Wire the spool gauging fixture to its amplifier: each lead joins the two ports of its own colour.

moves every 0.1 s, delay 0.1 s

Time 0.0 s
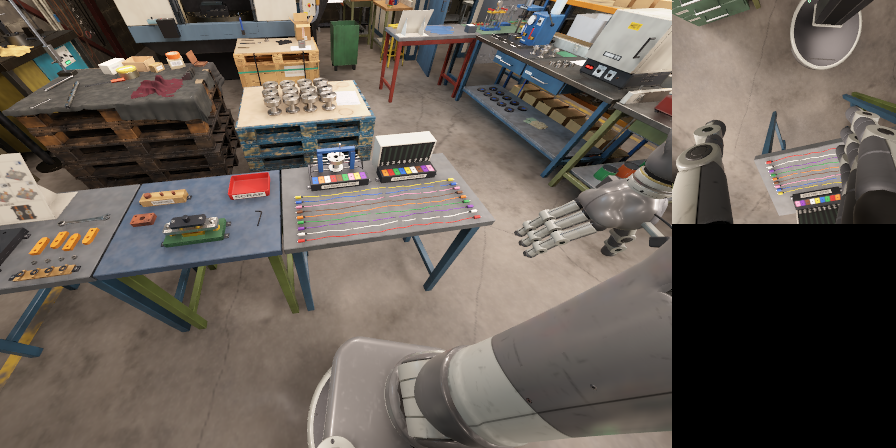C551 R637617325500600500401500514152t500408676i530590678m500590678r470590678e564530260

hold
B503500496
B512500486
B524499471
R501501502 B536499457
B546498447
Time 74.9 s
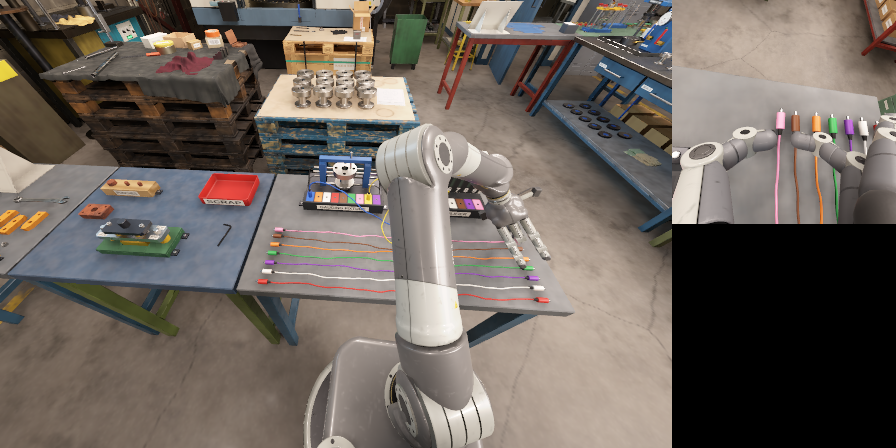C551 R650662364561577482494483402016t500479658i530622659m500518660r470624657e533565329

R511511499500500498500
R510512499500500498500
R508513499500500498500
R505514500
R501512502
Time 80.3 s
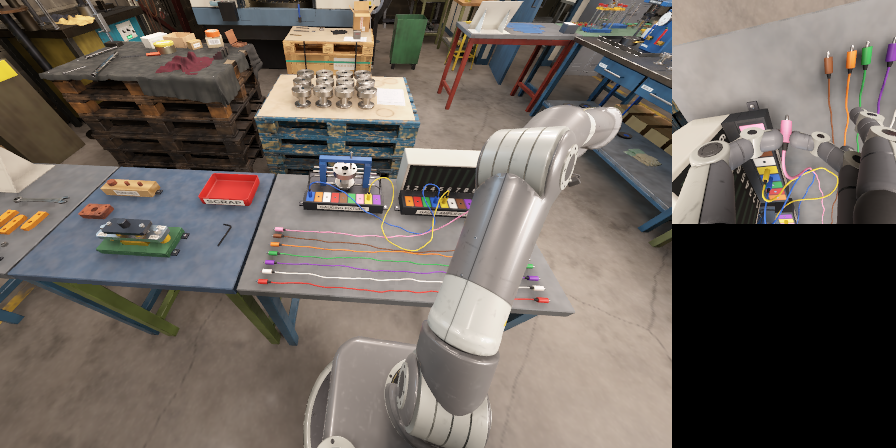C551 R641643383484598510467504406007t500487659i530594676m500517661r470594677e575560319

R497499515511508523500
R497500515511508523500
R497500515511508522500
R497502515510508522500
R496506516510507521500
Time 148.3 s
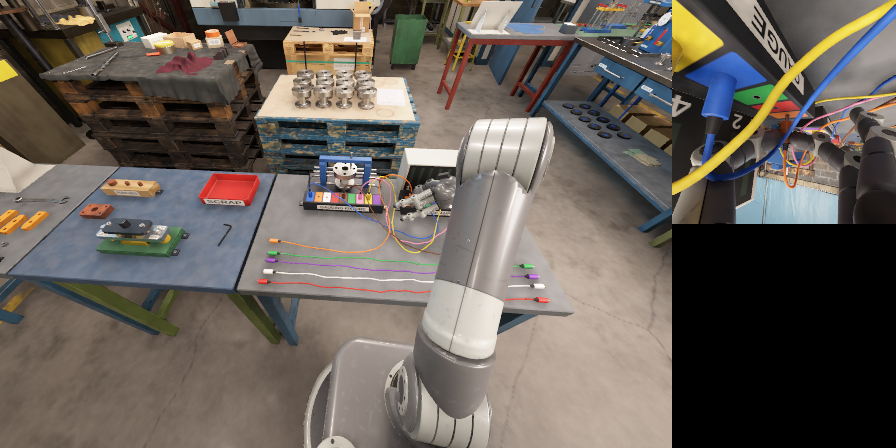C551 R572655405435561546444503417007t500487659i530594676m500517660r470595676e559554319

hold
R500501499
R500497499
R500494500501500502500
R500492500503499505500t500522483i500498501m500467477r500498501
R501495500504499506500t500520486i500493503m500472482r500493503
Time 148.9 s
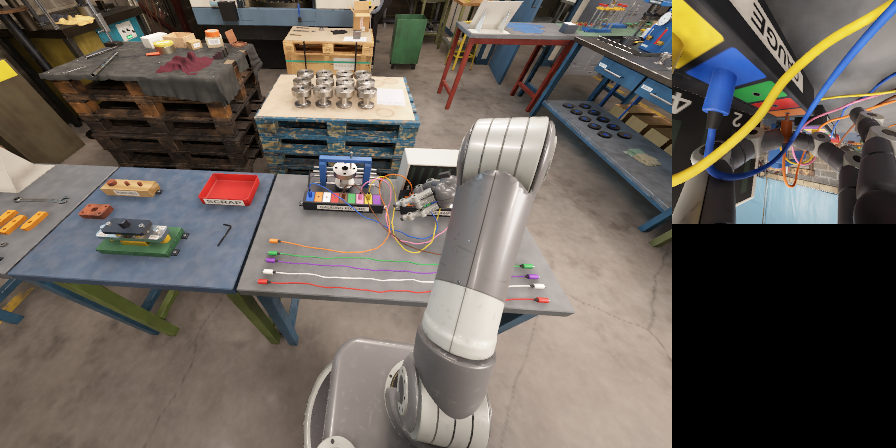C551 R572653405434560546444502417006t500487660i530594676m500517660r470595676e560554318

R501498500504500506500t500517488i500492503m500476486r500492503
R500498500504500506500t500514491i500496502m500481490r500496502
R500498500504500507500i500502500r500501499
R500499500503500506500i500504498m500481489r500504498
R500499499502500504500i500504498r500505498
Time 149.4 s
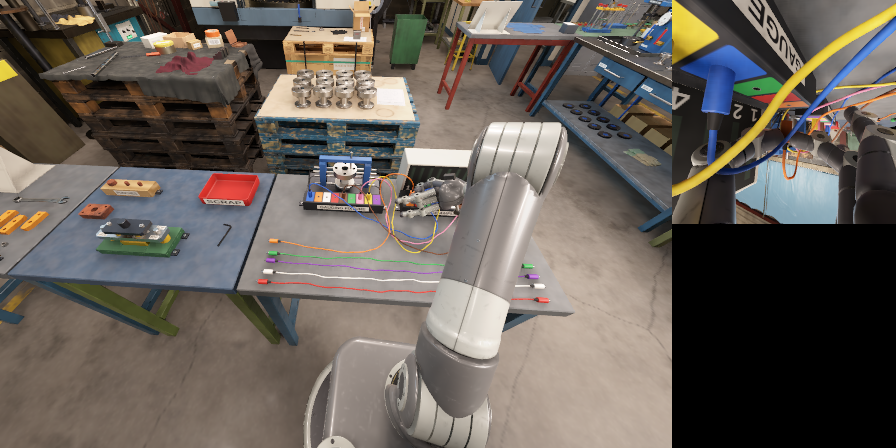C551 R572652405428548550444502417006t500487660i530590678m500517661r470589679e565556319

hold
R500500500501500501500
hold
R501500500
Ri500502499r500501500
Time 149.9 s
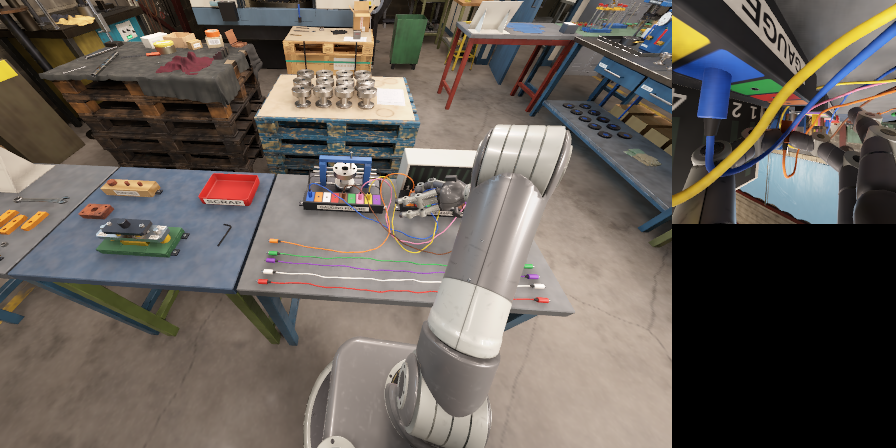C551 R571651405426545551444502417006t500487660i530593677m500517661r470594677e566557319

R501502500500500501500
R500504500501500502500
R500506500502500502500
R500506499502500502500t500516488m500477486
R501506499t500518486m500474483
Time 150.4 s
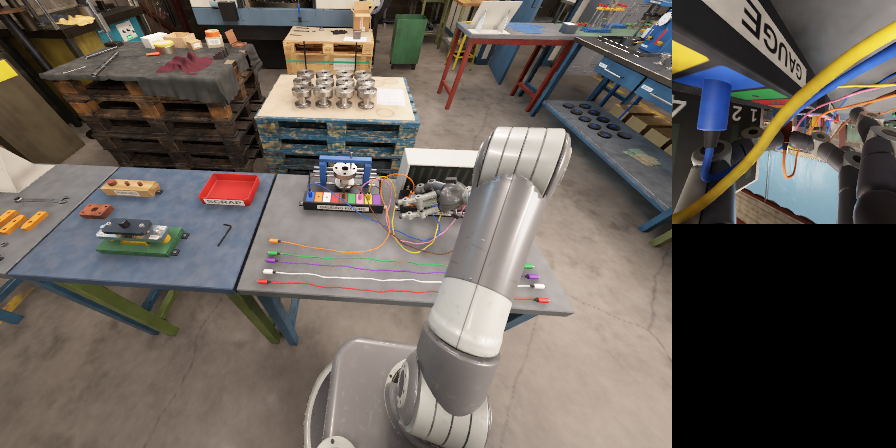C551 R571653405426543551444502417006t500487660i530594676m500517661r470595677e568558320

R501506499501500502500t500520484m500471480
R501506500t500522483m500468477
R501506499t500524481m500465474
R501506499t500525479m500464472
R501505499t500526479
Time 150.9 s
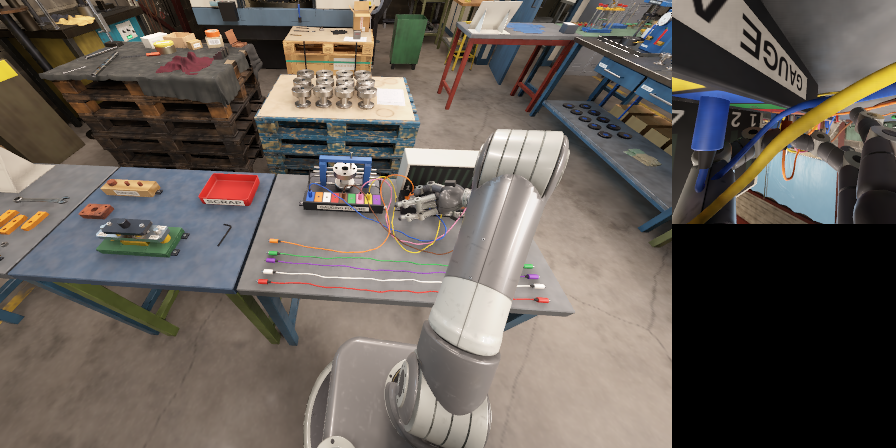C551 R571655405425542552445503417006t500487660i530594676m500517660r470595677e569560321

R501504499
R501505499
hold
hold
hold
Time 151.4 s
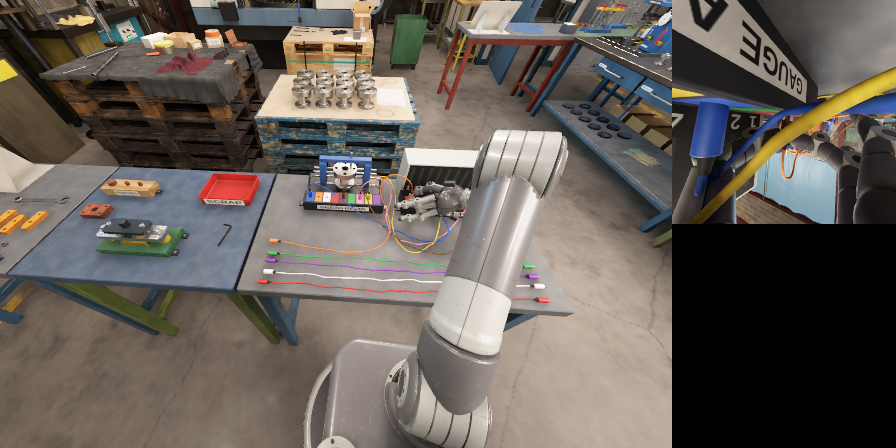C551 R571656405425542551445503417006t500487661i530594676m500516660r470595677e569560321

hold
hold
hold
R501505499
R501506499
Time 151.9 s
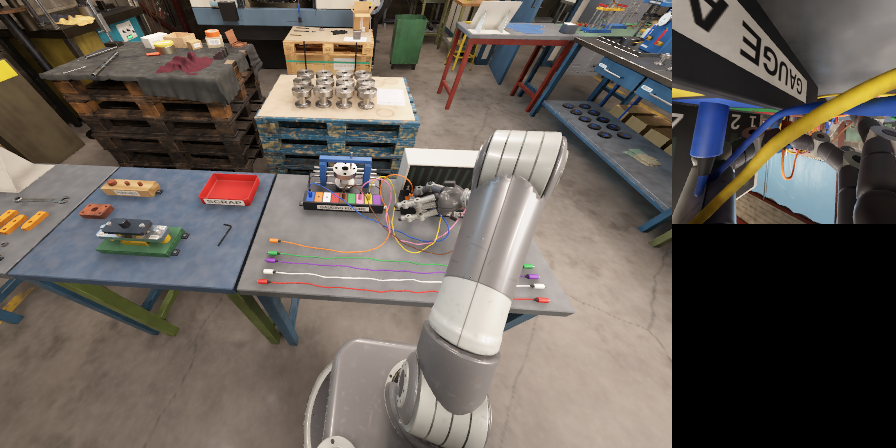C551 R571656405425542551445503417006t500487661i530594676m500516660r470595677e569560322

R501507498
R501507498
R501508498
R501509498
hold
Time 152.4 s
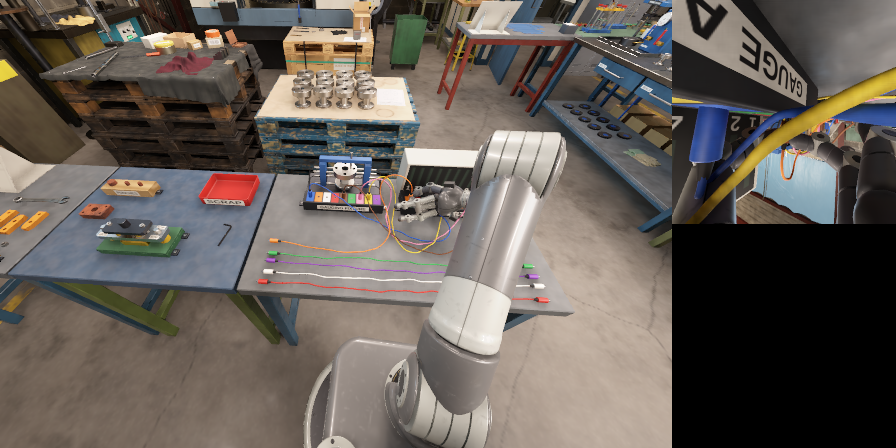C551 R571657406425542551445504417006t500487661i530594676m500516659r470595677e569560322

hold
hold
hold
R501509499
R501510499
R501510498
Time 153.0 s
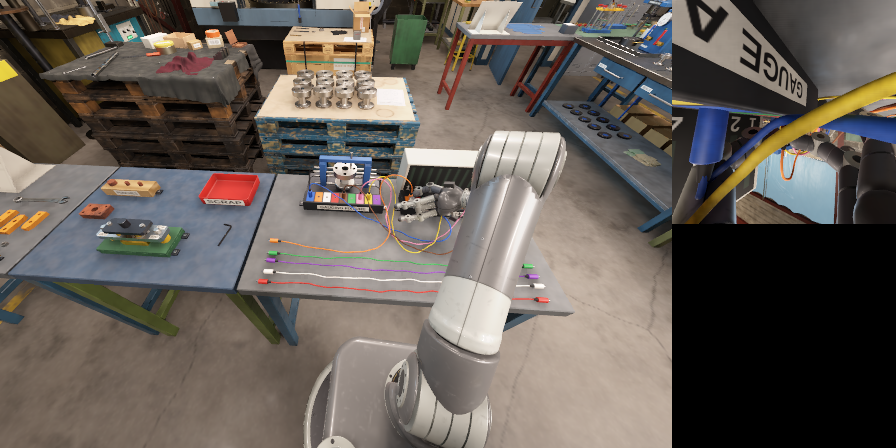C551 R571657406425542551445504417006t500487661i530594676m500516659r470595677e569561322

R501510498
R501510499
R501510499499501502500
hold
hold
R501507499t500526480m500464475r500500499
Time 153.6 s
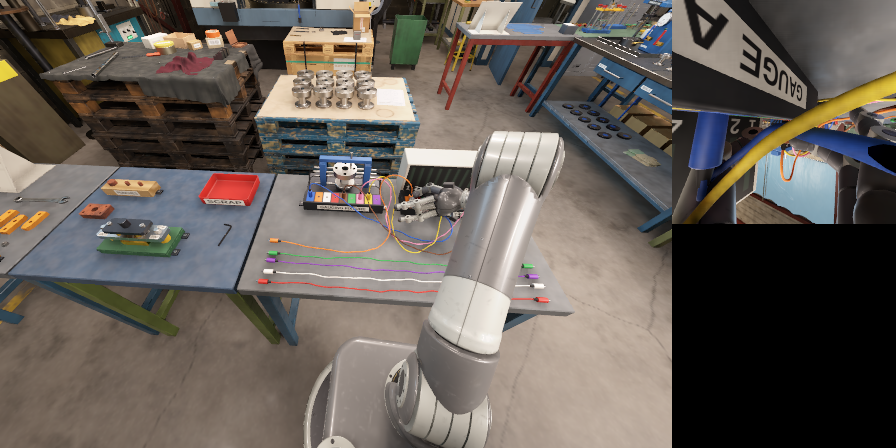C551 R571657406425543551445504417006t500487661i530594676m500516659r470595677e569561323

R501505499t500519484i500508496m500472482r500508496
R501504499t500504493i500517491m500488494r500520488
R501503499t500494496i500522487m500501500r500522486
R502502499t500492497i500517489m500503501r500519487
R503500498t500492498i500513490m500504501r500512491
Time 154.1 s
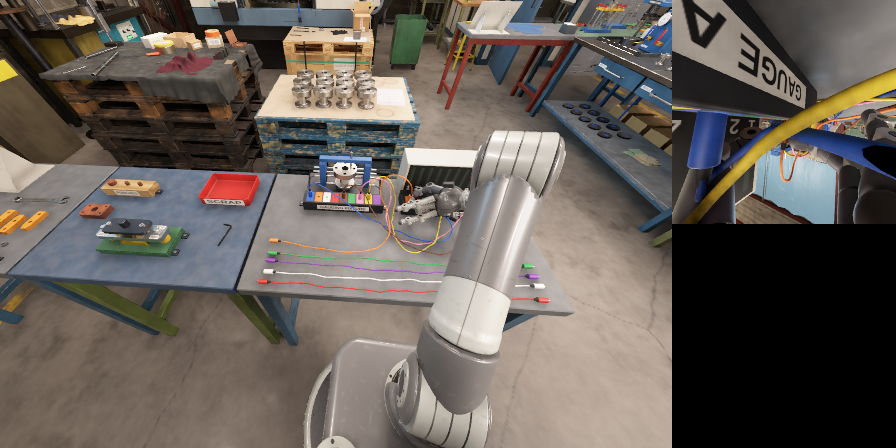C551 R571657405425543551445503416009t500484658i530613666m500516659r470614665e569560322

R507495495i500509493r500508494
R510488493t500496500m500501500
R513481492r500502498
R511476493i500501499
R502472498t500501501
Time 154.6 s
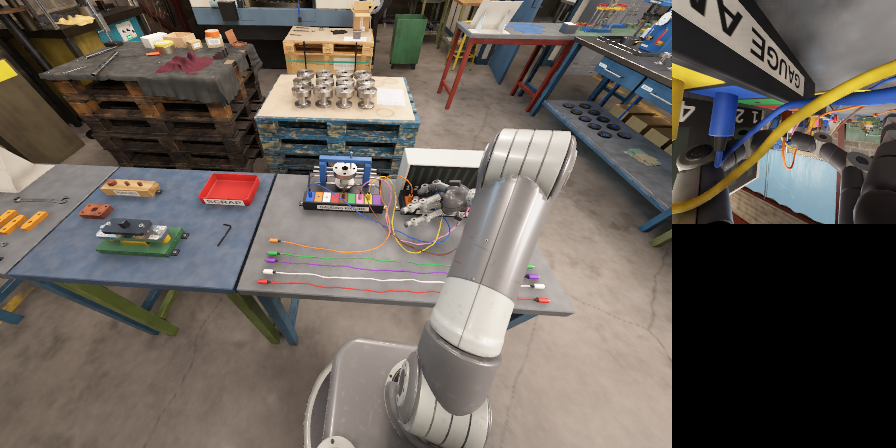C551 R575651402425542551444502417019t500477657i530624657m500519660r470624657e570557318

R493470504t500502501
R488464508
R486458510t500502500
R487457510
R487460509
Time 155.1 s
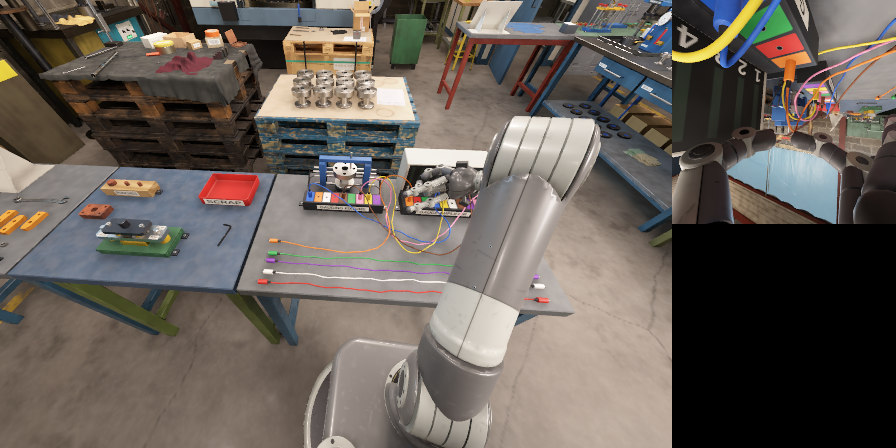C551 R571631406425541552444502417017t500479658i530625657m500519660r470624657e563548310

R489467507
R492474506
R495484504
R497491502
hold
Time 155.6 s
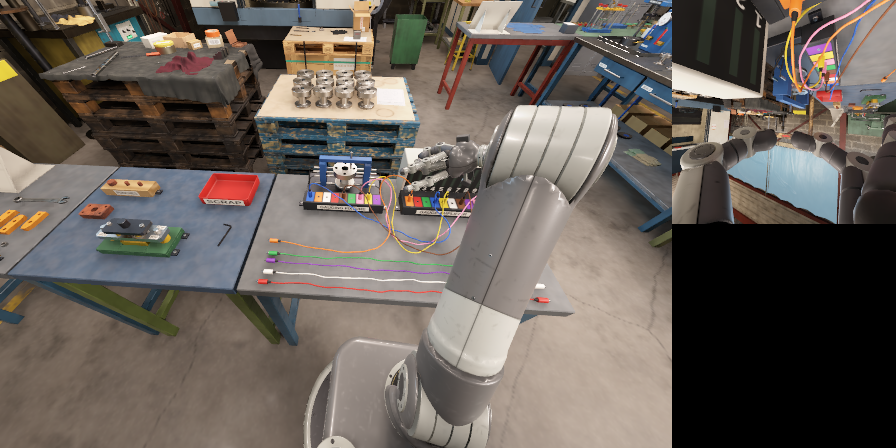C551 R566617409425542552444502417017t500479658i530625657m500519660r470624657e559544306

R500499500
hold
hold
R495500496499498499500
R489500490498497498500
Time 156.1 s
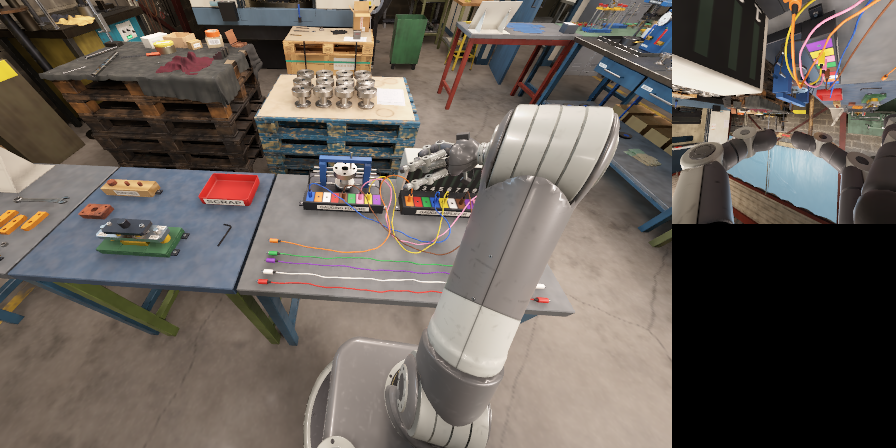C551 R565616408425542550445502416017t500479658i530625657m500519660r470624657e559544306

R480500484498495496500
R471500480497493495500
R458500478495492495500
R448501477494491494500
R443502478494490493500
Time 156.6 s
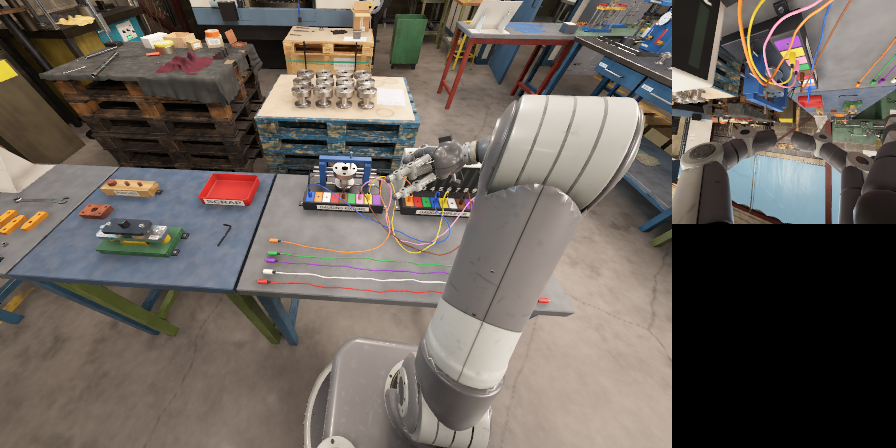C551 R546617397423552538456500410017t500479658i530625657m500519660r470624657e551538296

R441503480495490493500
R440504482495491494500
R440504482495491494500
R440503483495491494500
R440503483495491494500
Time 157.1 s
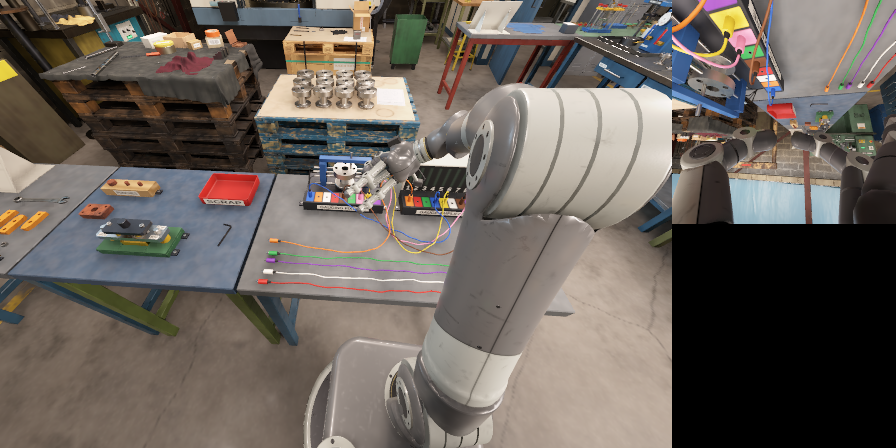C551 R513619386425564519472496404017t500479658i530625657m500519660r470625657e542533287

R440503483495491494500
R439504482495491495500
R440507483495492495500
R441511483495493495500
R444518483496493495500
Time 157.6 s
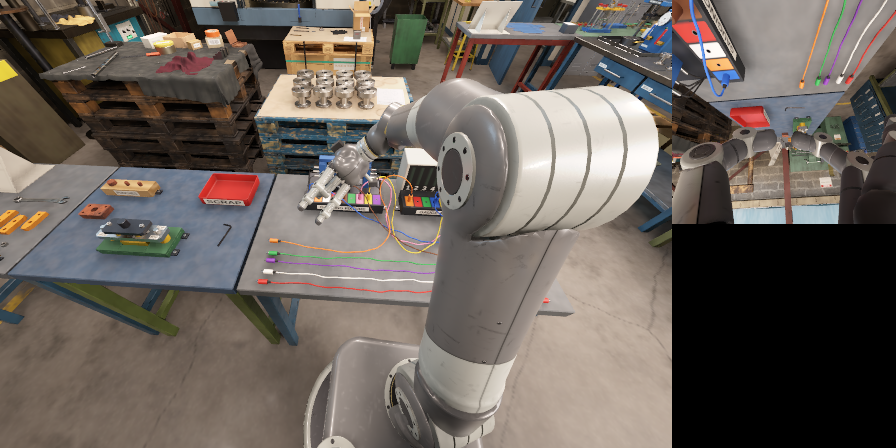C551 R480623376431572501486489402017t500479658i530625657m500519660r470625657e534533285

R447526484497494496500
R452536486498496497500
R459543487499497498500
R467547488
R474547490500499500500
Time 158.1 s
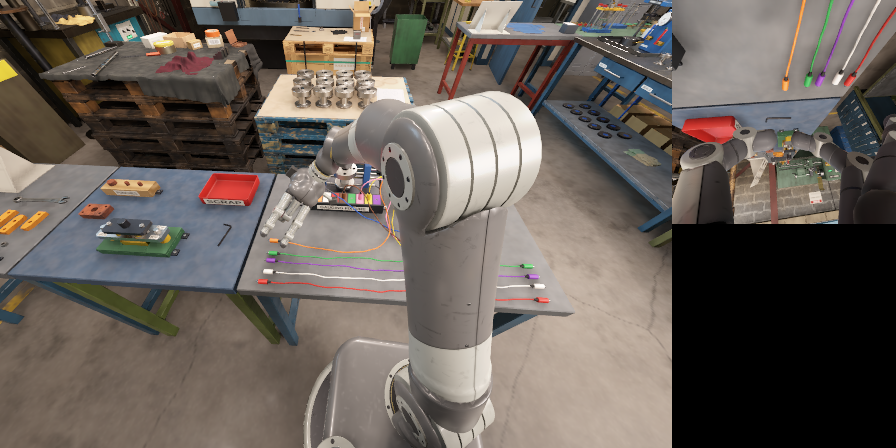C551 R455643368435576493494486401017t500479658i530625657m500519660r470625657e523538293

R482541493
R487532495
R492521497
R496511498
R499504499
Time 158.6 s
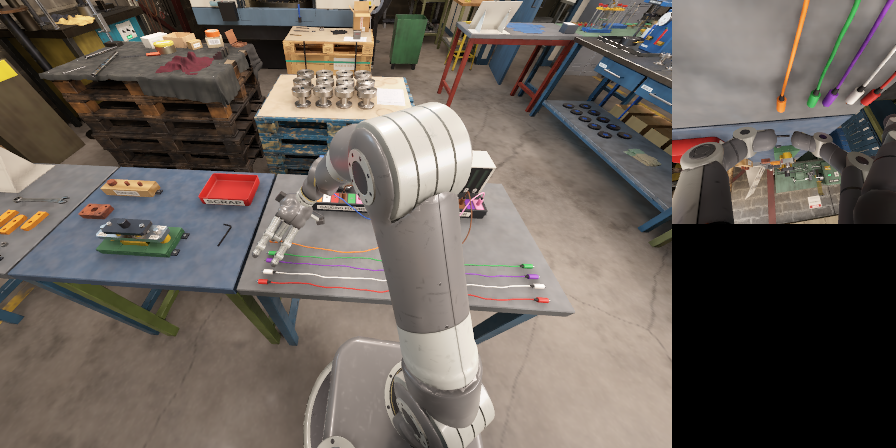C551 R448659366435576493494486401017t500479658i530625657m500519660r470625657e518543299

R500501500
hold
hold
R500504500499501500500
R500510499498502500500
R499514499
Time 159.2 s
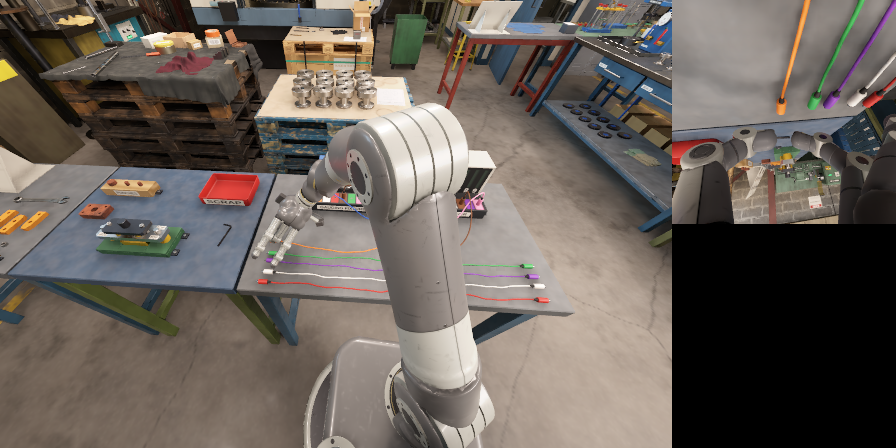C551 R448660366435576493493485401017t500479658i530625657m500519660r470625657e517543301

R499516500499502501500
R500516500499502501500e493506507
R500515499499501500500
R499512499
R501510500
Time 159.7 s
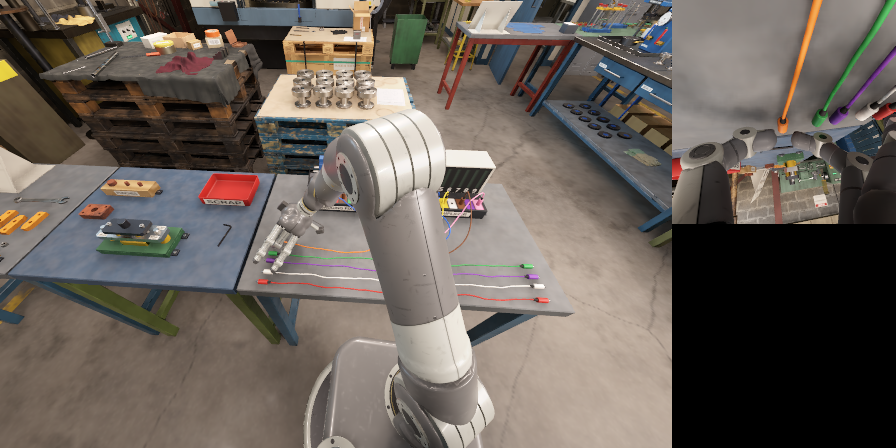C551 R447669365435575493491482402017t500479658i530625657m500519660r470625657e514547305

R501507500
R500504500
R500502500
hold
hold
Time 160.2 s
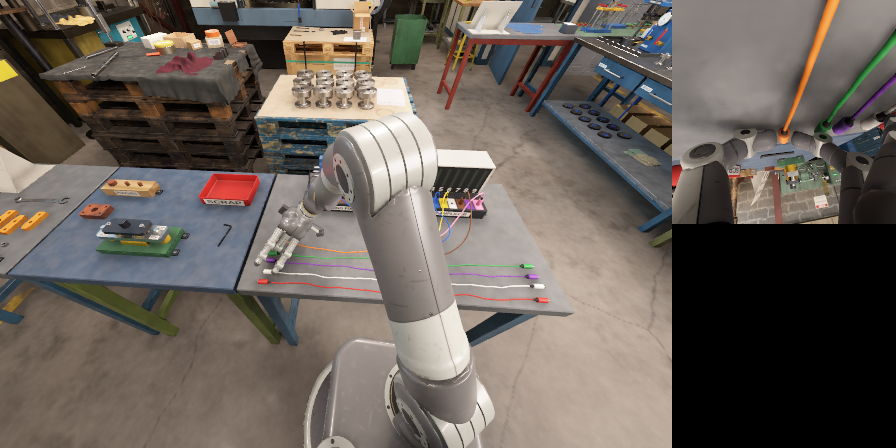C551 R447671366435575493491483402016t500480657i530625657m500519660r470625657e514548306

Rt500504501m500495500
hold
Rm500495500
Rt500503500m500495500
Rt500500499i500499501m500496498
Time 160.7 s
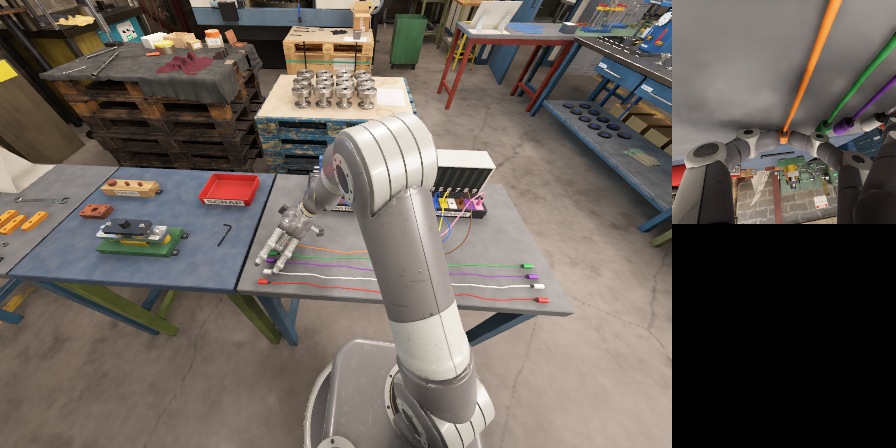C551 R447671366435575493491483402008t500483658i530625657m500515660r470625657e514548306

Rt500509494i500495505m500483489r500495504
Rt500517488i500493506m500471478r500493506
Rt500521485i500493506m500467473r500492506
Ri500492506r500492506
R500499500t500523484i500492506m500465473r500492506
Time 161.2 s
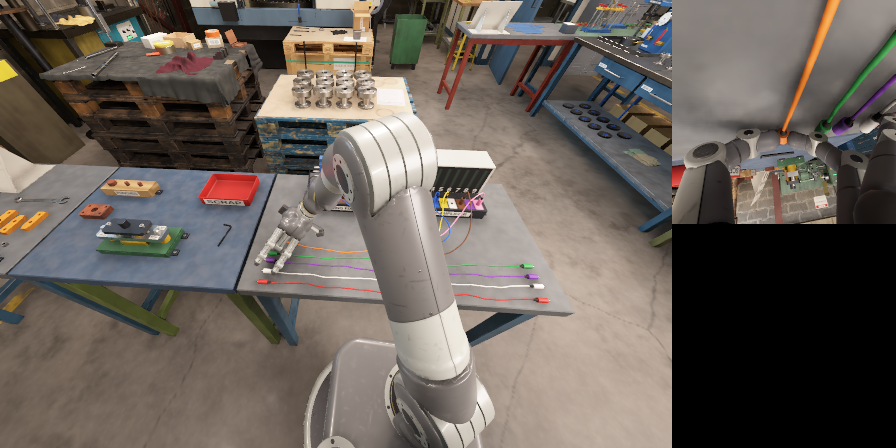C551 R447671366435575493491482402007t500483657i530621660m500514660r470617663e514548306

R501496500r500492505
R502492500i500492506r500492505
R503488500t500524484i500492506m500464472r500492505
R505483500t500523484i500492505m500465472r500492505
R507481500t500520487i500492505m500469477r500492504
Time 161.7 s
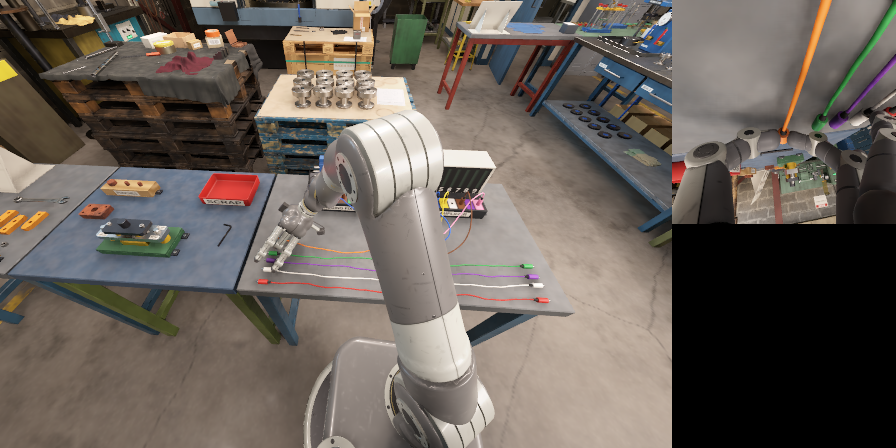C551 R448668365435575493491482402007t500484658i530613667m500514661r470606670e515546304

R508481499t500517489i500492505m500473481r500491504
R507484499t500514491i500492505m500478486r500491504
R505489500t500512492i500492504m500481488r500493503
R503494500i500493503r500495503
Rt500512493i500495502r500499501
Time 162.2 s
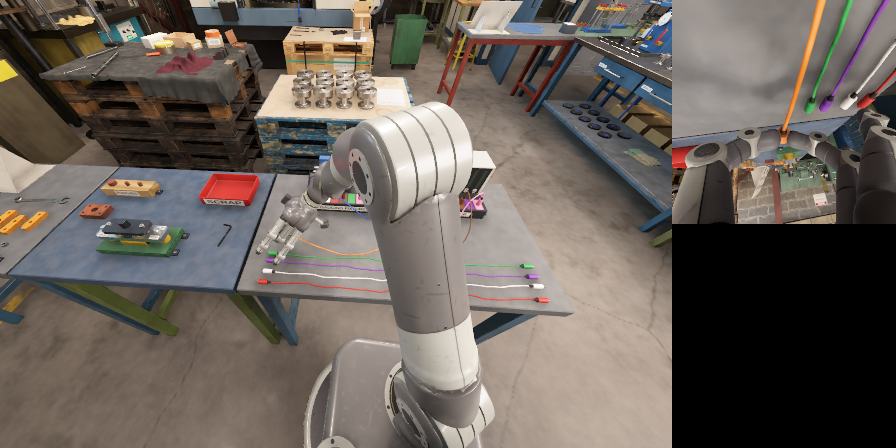C551 R452659365435575493491483402007t500484658i530600674m500514661r470594676e518542299

Ri500496502r500501500
R500500500
hold
R501497501500500499500
R502492502501499497500
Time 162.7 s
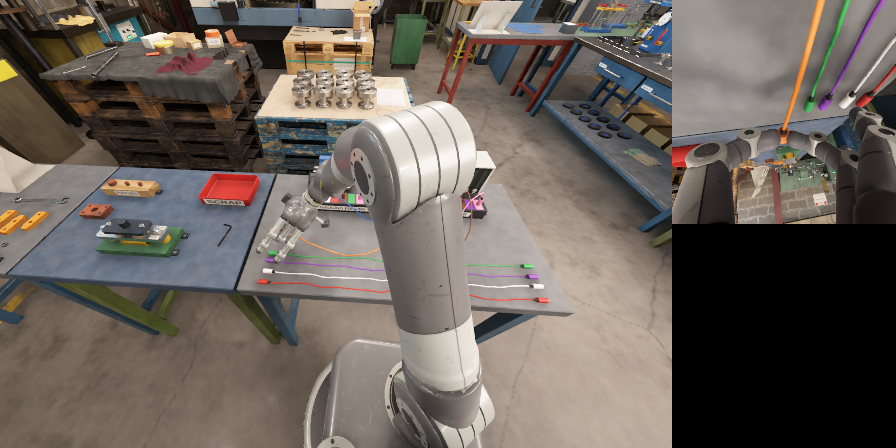C551 R452658365435576493490483402007t500483659i530594677m500514661r470593677e518542298

R504485504502498494500
R507477507502496490500
R509468509503494486500
R511459513505493481500t500514491i500501499m500478486r500502499
R513452515506493478500t500516489m500474482
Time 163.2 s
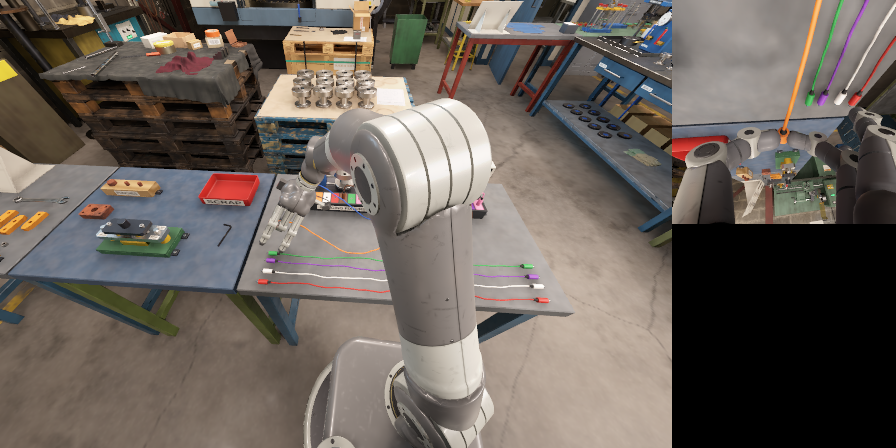C551 R457644370454588493496490401007t500484659i530594677m500514661r470593677e518538291

R514453517506492477500t500519487m500471479
R514459520506492477500t500521486m500468476
R513467523506492476500t500523484m500465473
R513475524506492476500t500524483m500464471
R513482526506492476500
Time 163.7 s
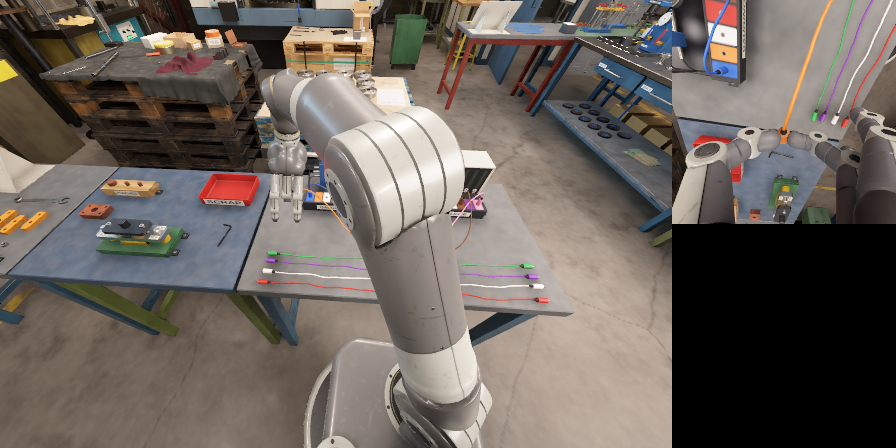C551 R466624381495600500509501400007t500484659i530595676m500514661r470595676e510541292

R513488528506491476500
R513494530506491476500
R513497531507492476500
R513497531507492476500
R513497530506491477500
